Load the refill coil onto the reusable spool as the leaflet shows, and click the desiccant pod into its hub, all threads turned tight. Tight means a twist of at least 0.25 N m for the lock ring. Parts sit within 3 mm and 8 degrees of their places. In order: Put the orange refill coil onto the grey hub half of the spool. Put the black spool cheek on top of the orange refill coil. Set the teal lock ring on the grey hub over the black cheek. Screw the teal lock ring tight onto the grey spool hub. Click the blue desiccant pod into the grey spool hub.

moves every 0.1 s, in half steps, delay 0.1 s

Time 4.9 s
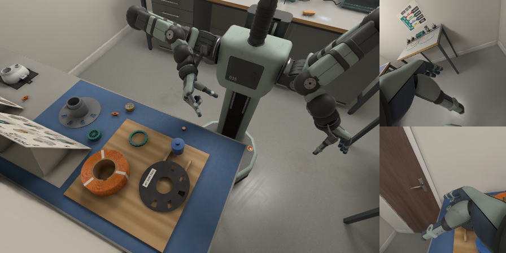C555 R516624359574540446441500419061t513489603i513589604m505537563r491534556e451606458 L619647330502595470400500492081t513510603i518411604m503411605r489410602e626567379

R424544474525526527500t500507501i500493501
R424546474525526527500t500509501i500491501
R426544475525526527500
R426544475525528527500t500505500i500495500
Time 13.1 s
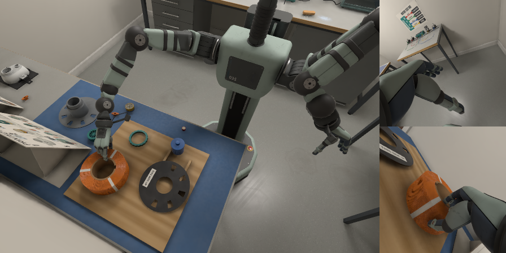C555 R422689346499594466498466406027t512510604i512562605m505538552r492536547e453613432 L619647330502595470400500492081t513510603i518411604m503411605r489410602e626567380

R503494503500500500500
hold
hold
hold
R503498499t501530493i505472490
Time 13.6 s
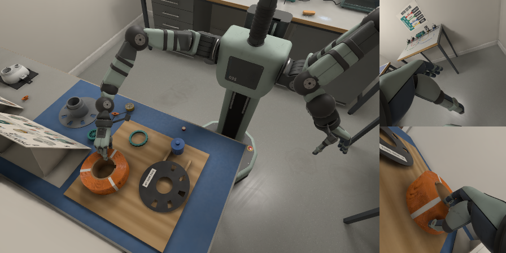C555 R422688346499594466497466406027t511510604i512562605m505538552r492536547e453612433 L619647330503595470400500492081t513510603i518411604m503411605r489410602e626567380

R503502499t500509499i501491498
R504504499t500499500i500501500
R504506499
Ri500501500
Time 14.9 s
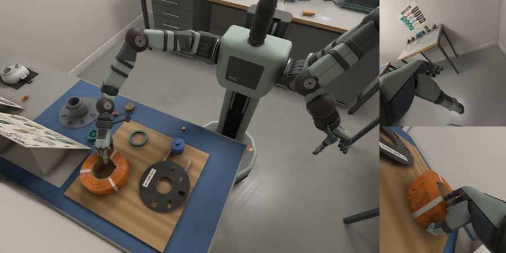C555 R422690346499594466498466406043t513501604i512577605m505537559r492534553e453613432 L619647330502595470400500492081t513510603i518411604m503411605r489410602e626567380

hold
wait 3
R504498501499504502500
R513498500499516502500
R522496499500530500500
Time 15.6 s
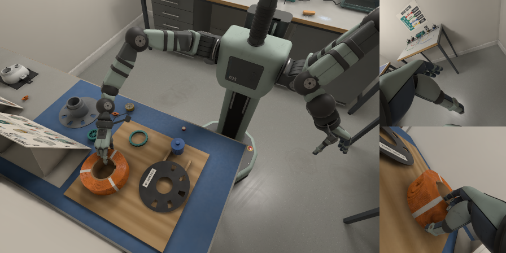C555 R422690346498594466497466406043t513501604i512577605m505536562r492534556e453613432 L619647330502595470400500492081t513510603i518411604m503411605r489410602e626567380

R525496500500536500500
R525498500500536500500
R523498495500536500500
R521498494500536500500
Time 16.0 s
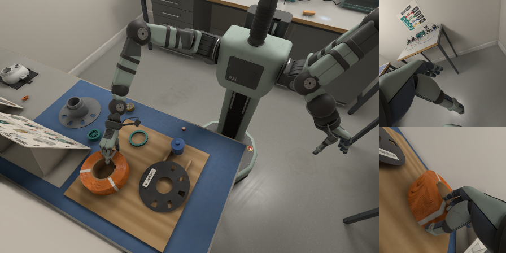C555 R426689345490594467474466410043t513501604i512577605m505536562r492534556e456606431 L619647330502595470400500492081t513510603i518411604m503411605r489410602e626567380

R522498493499536502500
R522496491499536502500
R520496490502536501500
R520496490502536501500
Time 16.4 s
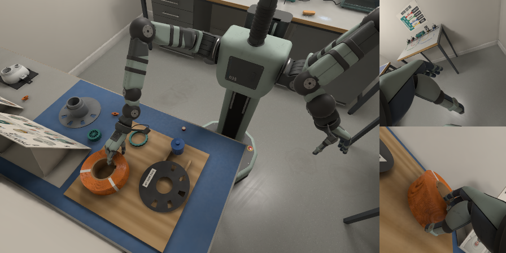C555 R430689343481594470450465421043t513501604i512577605m505536562r492534556e461601425 L619647330502595470400500492081t513510603i518411604m503411605r489410602e626567380

R518498489500536500500
R517498487500538500500
R513496486499538502500
R513498486499536502500
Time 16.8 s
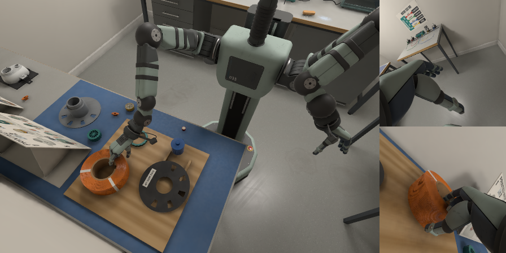C555 R434689340475594477430466438043t513501604i512577605m505536562r492534556e468602415 L619647330502595470400500492081t513510603i518411604m503411605r489410602e626567380

R514498484500536500500
R512496483502538501500
R510496484501538503500
R508498482499536502500
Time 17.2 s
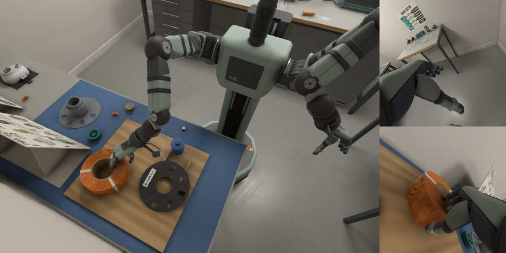C555 R437689336469594485415466459043t513501604i512577605m505536562r492534556e477607403 L619647330502595470400500492081t513510603i518411604m503411605r489410602e626567380

R506498481500536500500
R506498483500534500500
R505498491500520500500
hold
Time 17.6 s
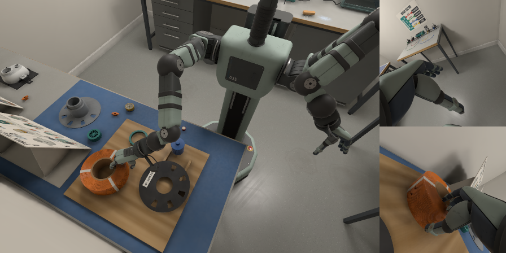C555 R438689332466594494407466484043t513501604i512577605m505536562r492534556e488617393 L620647330502595470400500492081t513510603i518411604m503411605r489410602e626567380

hold
hold
hold
Rt499501500
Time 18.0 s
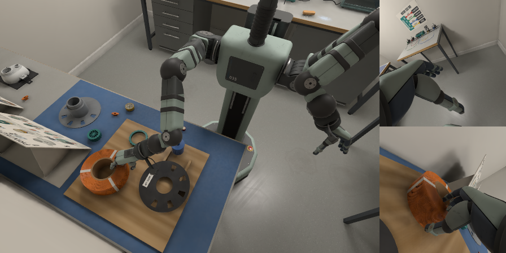C555 R438689332466594495407466486043t513501604i512577605m505536562r492534556e489618392 L620647330502595470400500492081t513510603i518411604m503411605r489410602e626567380

R499500504t499504500i500496500
R496502507t500508500i500493500
Rt500511500i500490500
Rt500511500i500489500
Rt500510500i500489500
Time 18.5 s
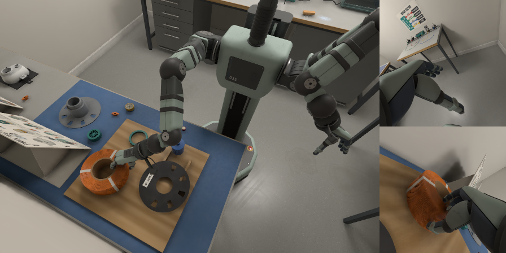C555 R438689332466594495407466486033t512508604i512571605m505536562r492534556e488618392 L620647330502595470400500492081t513510603i518411604m503411605r489410602e626567380

Rt500505500i500488500
Rt501501500i501496500
Rt502517496i503483495m500500498r500500498
Rt503534489i505469486m500500497
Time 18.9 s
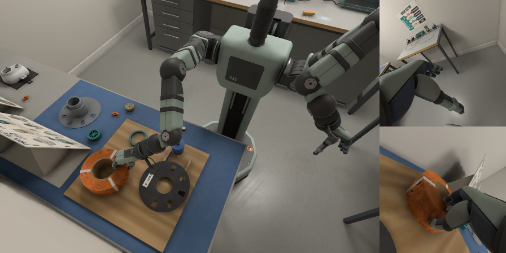C555 R438689332466594495407466486024t512512605i512561606m505536562r492534556e488618392 L620647330502595470400500492081t513510603i518411604m503411605r489410602e626567380

Rt505542483i506463480r500500497
R501498503499498502500i505464481m500500497
Rt505543481i506461479m500500497r500500498
Rr500500498
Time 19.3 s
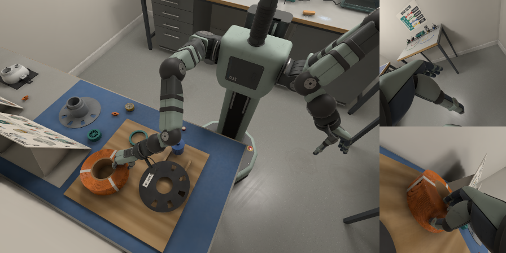C555 R438689332466594495407466485021t513515604i513560605m505536559r492534553e488618392 L620647330502595470400500492081t513510603i518411604m503411605r489410602e626567380

R499498502m500500497r500500498
hold
R499494502i507460478m500500498r500500498
R499474504m500500498r500500498
R499450504
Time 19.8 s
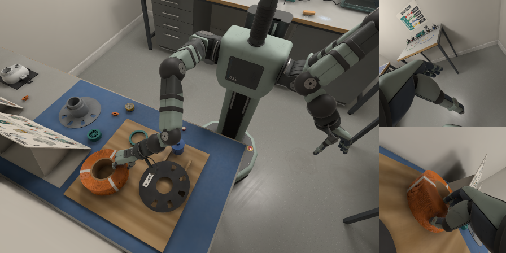C555 R438689332467594495407466485020t513516604i513560605m505537555r492534550e488617392 L620647330502595470400500492081t513510603i518411604m503411605r489410602e626567380

R501420503
R503400505i507459478m500501499r500501499e500452519
R502394520498498506500
R496406537498492506500
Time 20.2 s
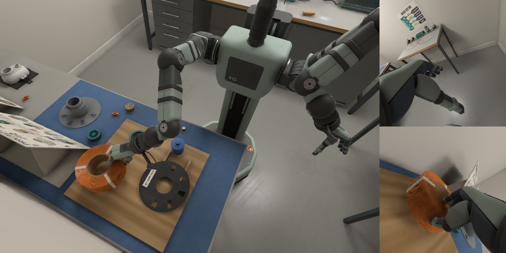C555 R438676332467594495407467485021t512516604i513561605m505537554r492534549e487609396 L619647330503595470400500492081t513510603i518411604m503411605r489410602e626567380

R489440564498484506500e464424568
R482474591499476504500r500501499e451430589
R479490605499472504500e442444603
R480494607499472504500e439460612
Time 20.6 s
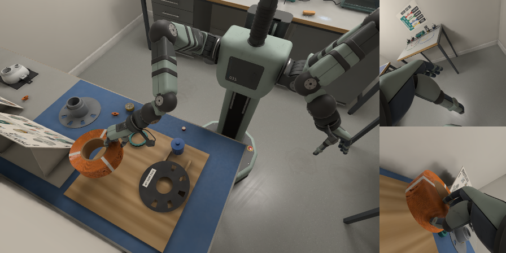C555 R435664345467594491410466474021t512516604i513561605m505537553r492535548e479592412 L620647330502595470400500492081t513510603i518411604m503411605r489410602e626567380

R480494607499472504500
R477494604499472504500e430504645
R472492602496472505500e429530666
R467492597496472505500e442556677
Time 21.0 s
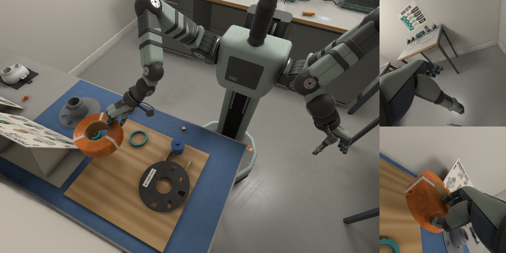C555 R430664368469594484417465455021t511516604i513561606m505537553r492536547e465587441 L619647330502595470400500492081t513510603i518411604m503411605r489410602e626567380

R474492569497478503500e464560638
R483492538497486503500e479554586
R488488523498490506500e483558564
R495490515498490506500e475592561
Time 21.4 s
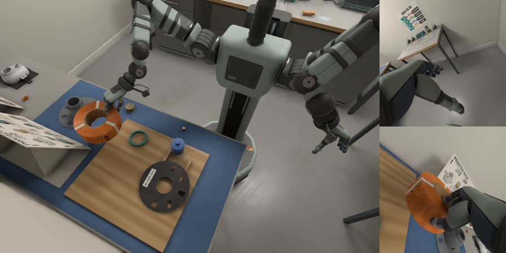C555 R424664385472594478426465443021t511516604i513561606m505537553r492536547e456599472 L619647331503595470400500492081t513510603i518411604m503411605r489410602e626567380

R494490519496490505500e469646559
R483490530497492503500e481656551
R477490537497492503500
R471492543496486505500t508541482r500501500
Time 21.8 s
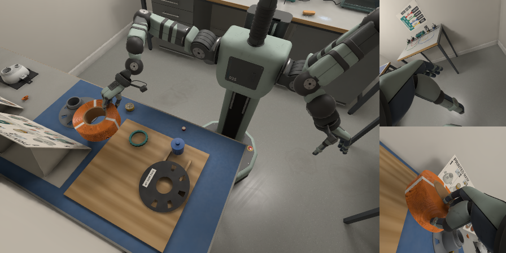C555 R421664389473593476430464438021t511516604i513561606m505537553r492536547e451626484 L619647330503595470400500492081t513510603i518411604m503411605r489410602e626567380

R462490550496482505500e525632527
R447492562497478503500e532590536
R433492568494476504500e530542537
R424488569494476504500e521512532
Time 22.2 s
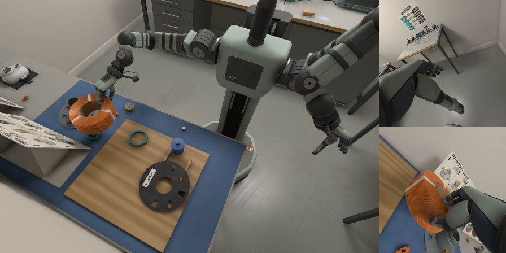C555 R411665400477594473438465430021t513516604i513561606m505537553r492536547e455651491 L619647330502595470400500492081t513510603i518411604m503411605r489410602e626567379

R418486567496476505500e507482522
R417486563494474506500e497466509
R418488561494474506500e484458490
R423488558494476504500e477446475
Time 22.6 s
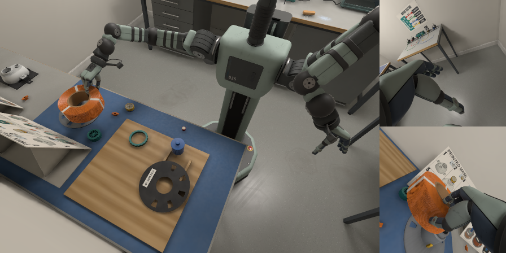C555 R393665415482593468453463420021t514516604i513561605m505537553r492536547e457648495 L619647331503595470400500492081t513510603i518411604m503411605r489410602e626567379

R433490553495480503500e472436463
R442492548495482503500
R458488536496488505500
hold
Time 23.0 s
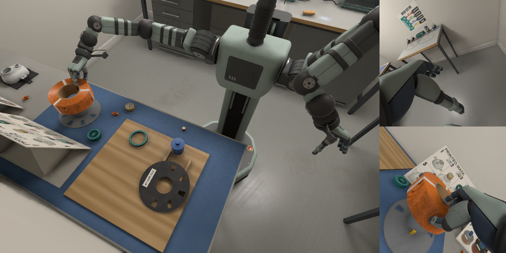C555 R377665427487593464467462413021t515516604i513561605m505537553r492536547e452633487 L619647330503595470400500492081t513510603i518411604m503411605r489410602e626567379

R503488505
hold
R506490502493500502500
R501502503
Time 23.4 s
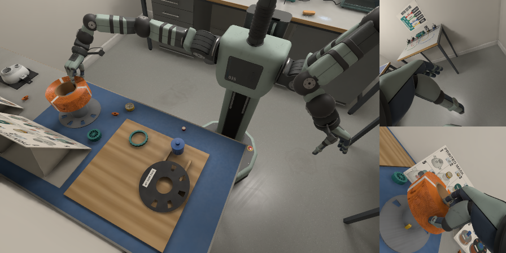C555 R374665429487593465469462413021t515516604i513561605m505537553r492536547e450630484 L619647330503595470400500492081t513510603i518411604m503411605r489410602e626567379

R494518504494500500500
R494526504494500500500t502541481i508459477
R501528503
R506524502
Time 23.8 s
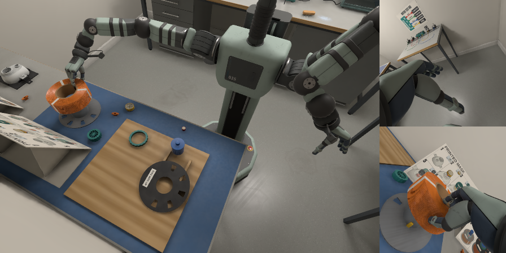C555 R373669429487592463469461413021t515516604i512561605m505537553r492536547e450631483 L619647330503595470400500492081t513510603i518411604m503411605r489410602e626567379

R506516502
R506512502
R506514502
R503516503
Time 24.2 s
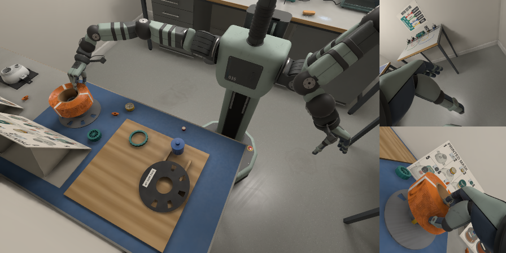C555 R373676429487592462470460413021t515516604i512561605m505537553r492536547e451634485 L619647330503595470400500492081t513510603i518411604m503411605r489410602e626567379

R503518503t501541482
R506512502
R506500502
hold
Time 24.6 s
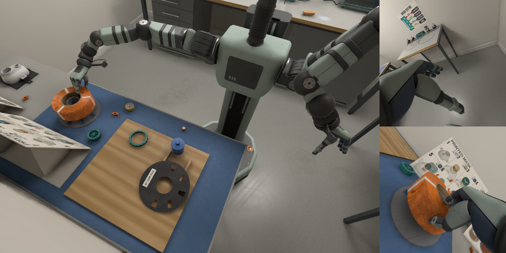C555 R373681429488592462469461413021t513516604i512561605m505537553r492536547e451635486 L619647330503595470400500492081t513510603i518411604m503411605r489410602e626567379

hold
hold
hold
R508488503
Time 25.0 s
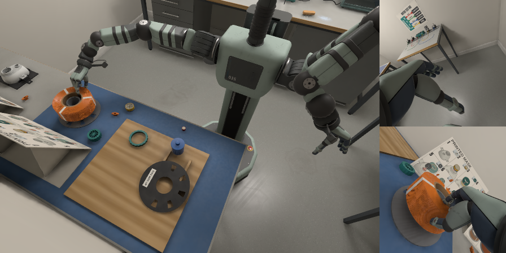C555 R373682429487592462469460413021t511516604i512561605m505537553r492536547e451635486 L619647330503595470400500492081t513510603i518411604m503411605r489410602e626567379

R510486501
hold
hold
hold
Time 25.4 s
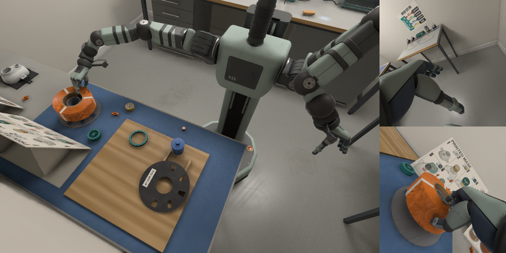C555 R373681429487592463469460413021t510516604i512561605m505537553r492536547e451636486 L619647330503595470400500492081t513510603i518411604m503411605r489410602e626567379

hold
R506492502
R506496502
R506500502t508541482
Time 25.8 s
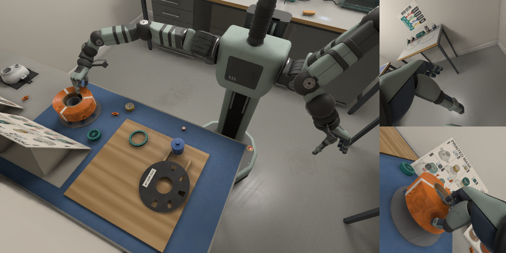C555 R373681429487592462469460413021t509516604i512561605m505537553r492536547e451636486 L619647330503595470400500492081t513510603i518411604m503411605r489410602e626567379

R503502503
R503502503
R505500504
R506500502
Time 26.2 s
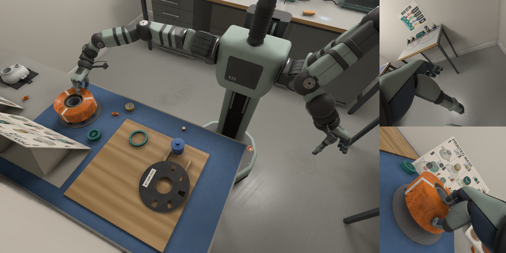C555 R373684429487592462470460413021t510516604i512561605m505537553r492536547e451636486 L619647330503595470400500492081t513510603i518411604m503411605r489410602e626567379

R505500504497500501500
R503500503
R503500503
R506498502
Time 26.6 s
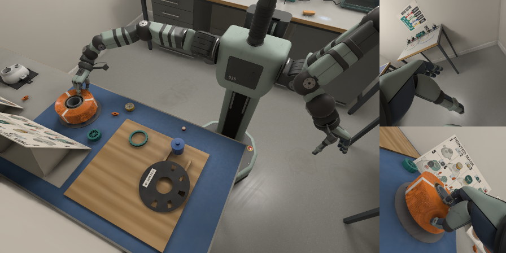C555 R373686429488592463469461413021t511516604i512561605m505537553r492536547e451636486 L619647330503595470400500492081t513510603i518411604m503411605r489410602e626567379

hold
hold
hold
R506494502500502500500t503523494i503476492
